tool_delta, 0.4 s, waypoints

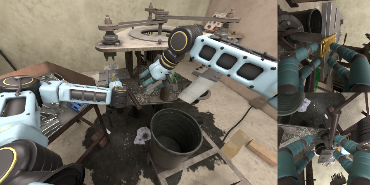R 46 274 369, -35 89 29, -89 -21 -41, 39, tips 19 -28 131, 19 28 131, -19 28 131, -19 -28 131. L -142 382 514, -29 38 88, -12 -93 36, 21, tips 18 19 131, 19 -18 131, -19 -15 131, -19 15 131. Base. Head 29 40. Camera 572, 0 65 76, 100 0 0

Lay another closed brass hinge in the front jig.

R500500500500500500501t500500500i500501500m500500500r500500500 L500500500500500500499t500499501i500500500m500495500r500502500 B500500500 E500500
